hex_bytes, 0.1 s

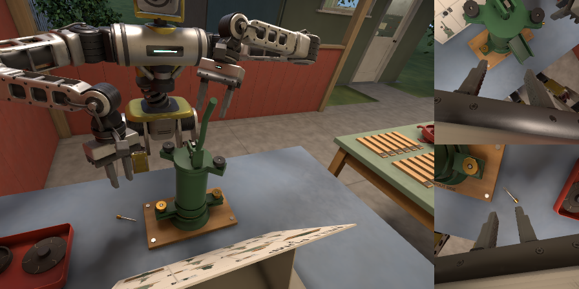R -200 417 391, 9 99 -12, -63 -3 -78, 28. L 11 260 517, -18 90 -38, -89 1 45, 60. Base. Camera 570, 6 58 81, 99 -11 0

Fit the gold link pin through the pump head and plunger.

7AC84390B8347A767ABDE7E982E7FA82F80E79474C800800800
